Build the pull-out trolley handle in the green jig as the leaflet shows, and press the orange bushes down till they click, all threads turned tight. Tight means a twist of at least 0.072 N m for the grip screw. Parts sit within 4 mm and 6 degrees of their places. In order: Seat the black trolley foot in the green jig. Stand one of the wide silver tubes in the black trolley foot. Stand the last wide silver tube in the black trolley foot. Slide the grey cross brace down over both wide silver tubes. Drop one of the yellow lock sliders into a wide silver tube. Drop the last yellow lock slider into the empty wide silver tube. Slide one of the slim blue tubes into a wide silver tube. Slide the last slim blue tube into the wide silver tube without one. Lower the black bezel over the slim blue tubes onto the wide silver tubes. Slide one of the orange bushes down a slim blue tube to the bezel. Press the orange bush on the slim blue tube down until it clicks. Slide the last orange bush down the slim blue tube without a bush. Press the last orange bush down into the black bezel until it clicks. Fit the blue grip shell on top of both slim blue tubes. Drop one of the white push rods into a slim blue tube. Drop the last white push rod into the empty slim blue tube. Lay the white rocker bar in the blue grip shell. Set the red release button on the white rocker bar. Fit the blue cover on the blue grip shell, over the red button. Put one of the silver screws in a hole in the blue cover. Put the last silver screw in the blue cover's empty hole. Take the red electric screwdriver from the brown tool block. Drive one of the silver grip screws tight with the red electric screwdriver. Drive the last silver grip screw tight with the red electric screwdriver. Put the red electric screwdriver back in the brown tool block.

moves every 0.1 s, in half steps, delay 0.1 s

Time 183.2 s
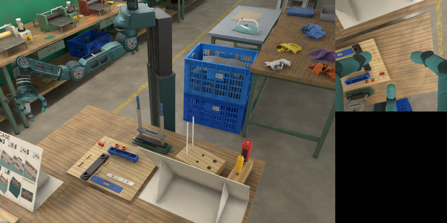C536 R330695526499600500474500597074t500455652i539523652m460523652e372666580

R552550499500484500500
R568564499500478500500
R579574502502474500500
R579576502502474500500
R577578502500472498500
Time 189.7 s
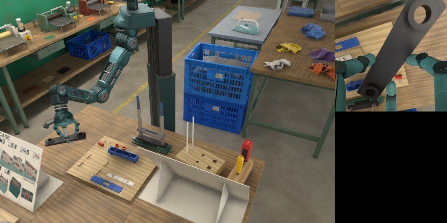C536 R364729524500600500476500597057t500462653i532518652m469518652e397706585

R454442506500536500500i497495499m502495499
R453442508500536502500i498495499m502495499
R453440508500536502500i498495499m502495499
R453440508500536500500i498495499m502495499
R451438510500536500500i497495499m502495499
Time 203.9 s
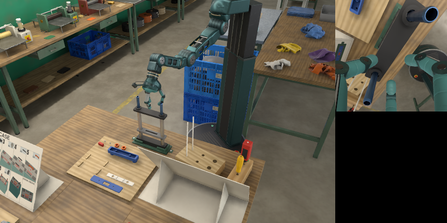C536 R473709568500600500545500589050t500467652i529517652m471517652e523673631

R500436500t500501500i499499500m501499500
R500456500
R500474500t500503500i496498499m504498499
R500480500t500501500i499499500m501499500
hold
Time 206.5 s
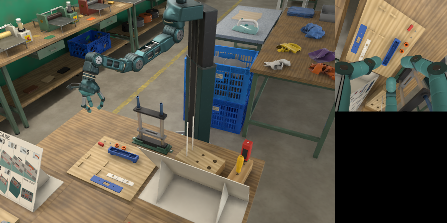C536 R398695537501600500546500589038t500472652i524514652m476514652e448663599

hold
hold
hold
hold
hold
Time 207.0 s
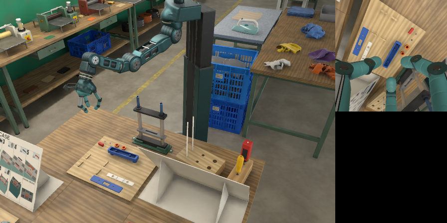C536 R397694536500600500546500589038t500472652i524514652m476514652e444663597

hold
hold
hold
hold
hold
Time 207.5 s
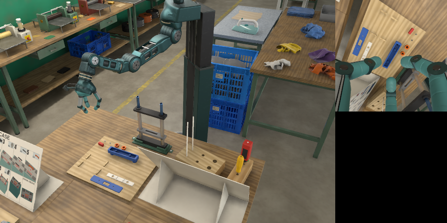C536 R396695536500600500546500589038t500472652i524514652m476514652e444663597

R500504500
R509520505500494500500
R517538510500484500500
R528564516500474500500
R537580521500466500500
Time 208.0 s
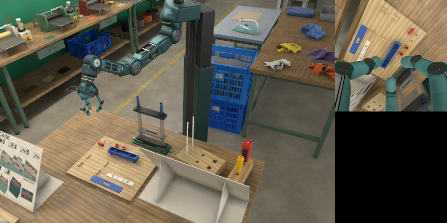C536 R399700537500600500539500592038t500472652i524514652m476514652e445669598

R539590523500462500500
R537588523500462500500
R535584522500462498500
R535580522500460498500
R535578522500460498500
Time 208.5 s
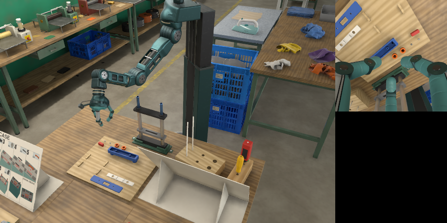C536 R408722543500600500506500600038t500472652i524514652m476514652e450689605

R535578522500462500500
R533578522500462500500
R533580522500460500500
R533580524500460498500
R533582524500462498500
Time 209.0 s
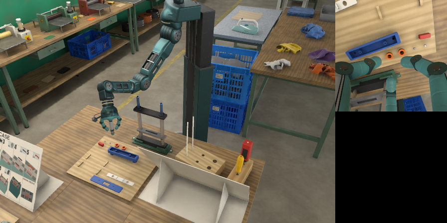C536 R417743549500600500471500596038t500472652i524514652m476514652e455702612

R536584526500462500500
R536584526500462500500
R531578524500466500500
R527564519500474500500
R520548516500482500500
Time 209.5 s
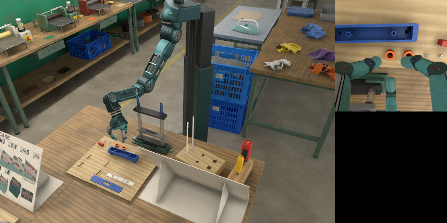C536 R426764555500600500442500581038t500472652i524514652m476514652e460709617

R513530510500488500500
R507518505500492500500
R502510502
hold
hold
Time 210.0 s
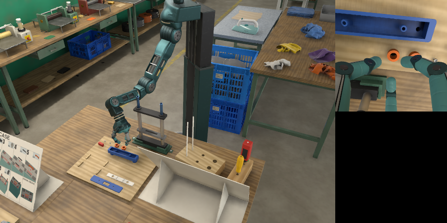C536 R428770557500600500435500576038t500472652i524514652m476514652e462712619

R500500500
hold
R500502500
R496514501
R492526499502500498500
R492538497
R496542499500500500500
R498534500
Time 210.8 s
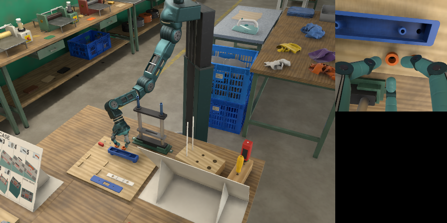C536 R427775556501600500435500576038t500472652i524514652m476514652e460710617

R500522500
R500514500
R500512500
hold
R500502500
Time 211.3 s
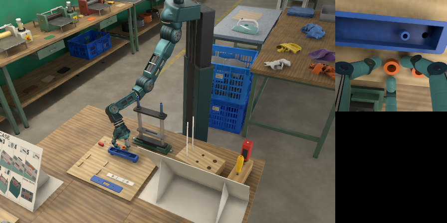C536 R427781556500600500435500576038t500472652i524514652m476514652e459709617

hold
hold
Rt500505500i497498500m503498500
hold
Rt500505500i496498500m504498500
Rt500505500i496498500m504498500
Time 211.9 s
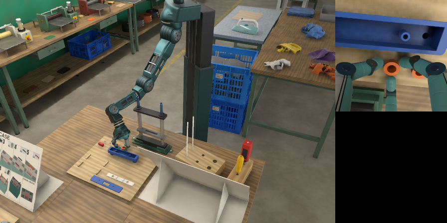C536 R427781556500600500435500576032t500477652i522512652m478512652e459709617

Rt500505500
Rt500505500i496498500m504498500
Rt500500499i501500500m504498500
Rt500499499m501499500
Rt500505498i496497498m503498498
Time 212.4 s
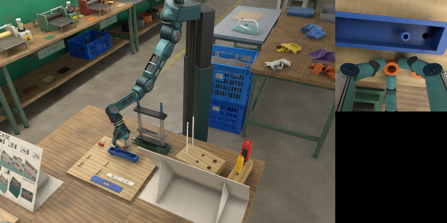C536 R427781556500600500435500576025t500480652i519511652m482510653e459709617

Rt500508498i492495497m505497497
Rm506497497
Rt500506498
hold
hold
R500492500
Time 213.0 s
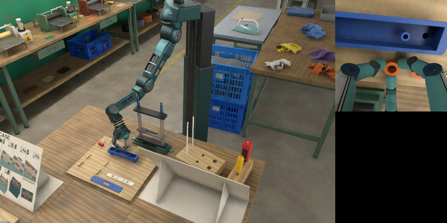C536 R427781556500600500435500576023t500481652i518511652m483510652e459709617

R500484500
R500478500
R500480500
R500482500
R500486500
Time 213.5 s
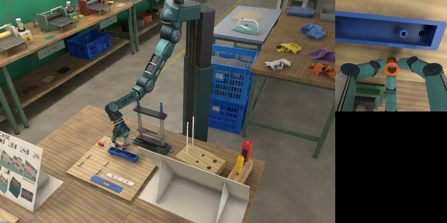C536 R427777556500600500435500576023t500481652i518511652m483510652e460710617

hold
hold
hold
R498496500i492497497
R498488500i492497497m506497498e498488498
R500476500i492497497m506497498e500474498
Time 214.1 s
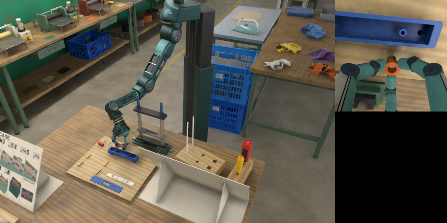C536 R427776556500600500435500576023t500481652i518511652m483510652e460710618

R500464498i492497497m506497498e500460498
R502454500i492498497m506497497e500458500
R500444500i492498497m506497497e500458500
R500450502i492498497m506498497e500458502
R500454500i492498497m506498498e500456500
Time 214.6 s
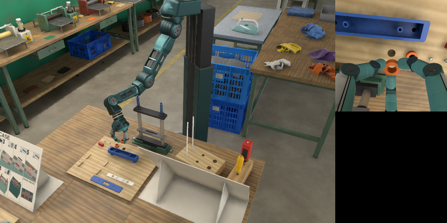C536 R427765556500600500435500576023t500481652i518511652m483510652e460701618

R500456500i492498497m506498498e500456500
R500454500i492498497m506498498e500458500
R500458500i492498497e500458500
R500460500i492498497m506498497e500458500
R500460500i492498497e500458500
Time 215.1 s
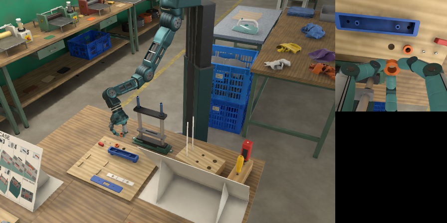C536 R427754556500600500435500576023t500481652i518511652m483510652e460690618

R500460500i492498497e500458500
R500460500i492498497m506498498e500458500
R500460500i492498497m506498498e500458500
R500458500i492498497m506498498e500458500
R500456502i492498497m506498498e500458500
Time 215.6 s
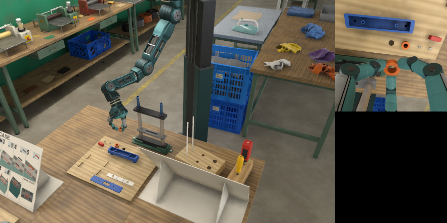C536 R427743556500600500435500576023t500481652i518511652m483510652e460679618

R500456500i492498497m506498498e500456500
R500460500i492498497m506498498e500456500
R500468500i492498497m506498498e500456498
R500480500i492498497m506498497e500468498
R500492500i492499497m506498497e500484500
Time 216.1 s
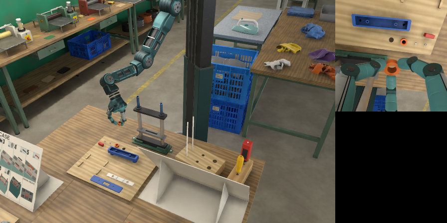C536 R427733556500600500435500576023t500481652i518511652m483510652e460668618

Ri492499497m506498497e500498500
Ri492499497m506498498
Ri492499497m506498498
Ri492499497m506498498
R502494500i492499497m506498498
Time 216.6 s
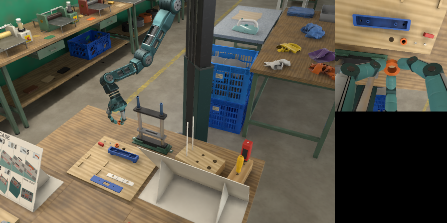C536 R427732556500600500435500576023t500481652i518511652m483510652e460666618

R506478499500506500500i492499497m506498498
R518458498500510500500i492499497m506498497
R544440494500516500500i492499497m507498497
R568432493500520500500i492499497m506498497
R586436495500522500500i491499497m506498498
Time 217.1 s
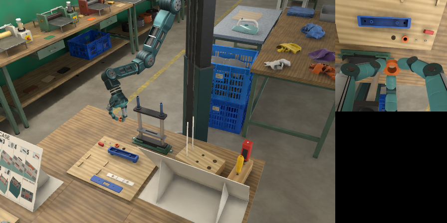C536 R431724556500600500441500580023t500481652i518511652m483510652e464669620

R596442496502522500500i492499497m506498498
R601448499502522500500i492499497m506498498
R601452505500522500500i492499497m506498498
R602454511500522498500i492499497m506498498
R601456515500522498500i492499497m506498497
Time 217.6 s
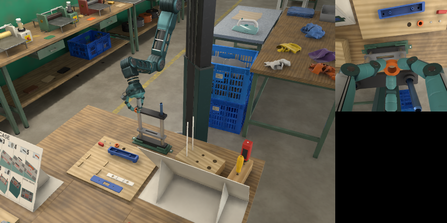C536 R455709555499600500458500591023t500481652i518511652m483510652e479678624

R599456519502520500500i492499497m506498497
R594460522502516500500i492499497m506498497
R576466522502510500500i492499497m506498498
R555474519500506498500i492499497m506498498
R536484513500504498500i492499497m506498498
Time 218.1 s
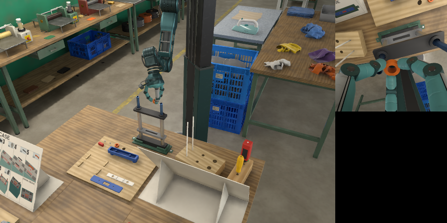C536 R479699560499600500472500596023t500481652i518511652m483510651e490681627

R523490509i492499497m506498498
R515492506i492499497m506498498
R508494503i492499497m506498498
R504498501i492499498m506498498
Ri492499498m506498498
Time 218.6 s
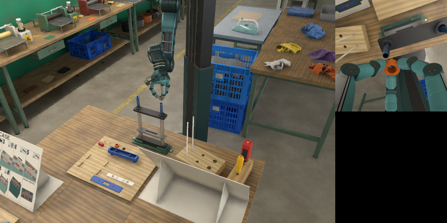C536 R485696563500600500474500597023t500481652i518511652m483510652e492682628

Ri492499497m506498497
Ri491499497m506498498
R499502496i491499497m506498498
R500506486i492499497m506498498
R499510478i492499497m506498498
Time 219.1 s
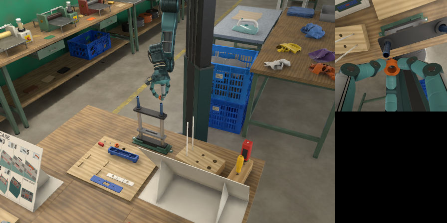C536 R486696562500600500474500597023t500481652i518511652m483510652e492682628

R499514480498500502500i492499497m506498498
R500514486i492499497m506498498
R499512494i492499497m507498497
R500510500i492499497m507498497
R500510502i492499497m506498497
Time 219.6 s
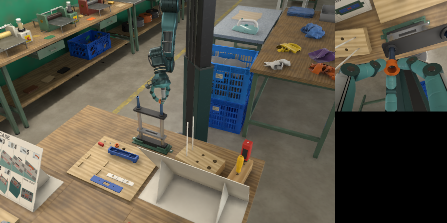C536 R485699558499600499474500597023t500481652i518511652m483510652e492682627

R500508500i492499497m506498498
Ri492499497m506498498
Ri492499497m506498498
Ri492499497m506498497
Ri492499497m506498497
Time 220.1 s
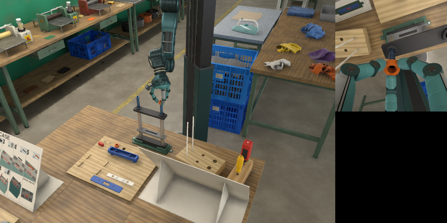C536 R485701558499600499474501597023t500481652i518511652m483510652e493682628

R500504502i492499497m506498497
R500518502i492499497m506498498
R500536500i492499497m506498498
R500556500i492499497m506498498
R500562500i492499497m506498498
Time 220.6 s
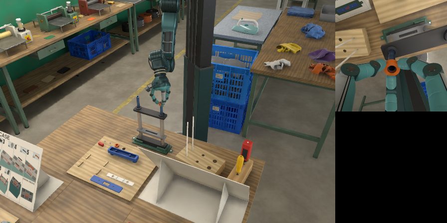C536 R486704559499600499474500597023t500481652i518511652m483510652e493683630

R500554502i492499497m506498498
R500536502i492499497m506498497
R500526500i492499497m506498497
R500518500i492499497m506498497
R500516500i492499497m506498498
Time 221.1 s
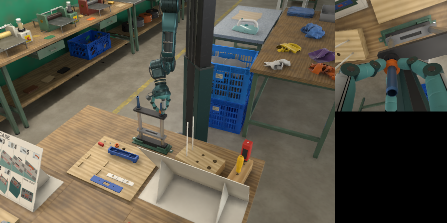C536 R486716559499600499474500597023t500481652i518511652m483510652e494685635

R500512500i492499497m506498498
R500506500i492499497m506498498
Ri492499497m506498498
Ri492499497m506498498
Ri492499497m506498498
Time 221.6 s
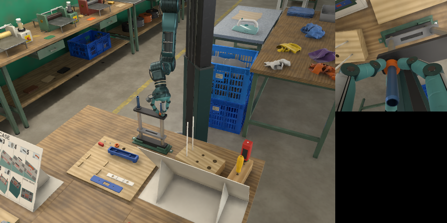C536 R486719559499600499474501597023t500481652i518511652m483510652e494685636

Ri492499498m506498498
Rt500502499i497500499m503499499
Rt500499500i501500500m499500500
hold
Rt500498500i501501500m498501500
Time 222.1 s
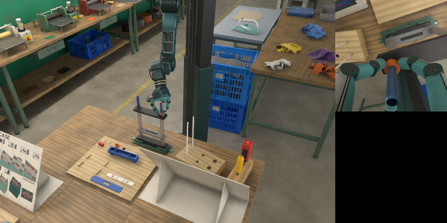C536 R486719559499600499474501597026t500480653i520511652m482510652e494685636

Rt500498500i502501500m498501500
Rt500496500i503502500m496502500
Rt500494500i504502500m496502500
Ri502501500
Rm498501500
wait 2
R500496500t500504500i497498500m503498500
R500490500t500505500i496498500
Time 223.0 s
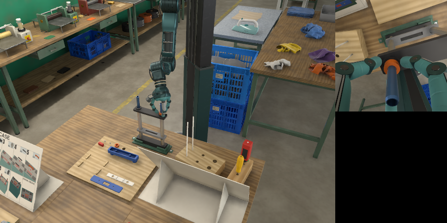C536 R486719559499600499474501597037t500473653i523513652m477513652e494685636

R500486500t500505500i496498500m504498500
R498488500t500505500i496497500m504498500
R498490500502500500500t500505500i496497500m504498500
R498492502t500505500i496497500m504498500
Rt500505500i495497500m504498500
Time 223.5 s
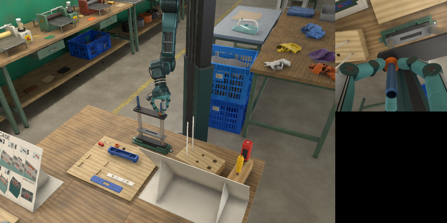C536 R485716559499600500474500597023t500481653i518510653m482510652e494685635

Rt500505500i495497500m504498500
Rt500505500i495497500m504498500
Rt500505500i495497500m504498500
R498506500t500502499i498499499m501499499
R498514500t500504497i494496496m505497497
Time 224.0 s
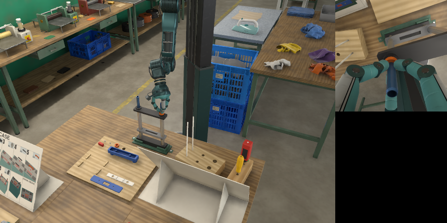C536 R485716559499600500474500597012t500487653i512507654m486508653e494685635

R500520500t500504497m506497497
R500524502
R500530502m505497498
R500536502
R500540502
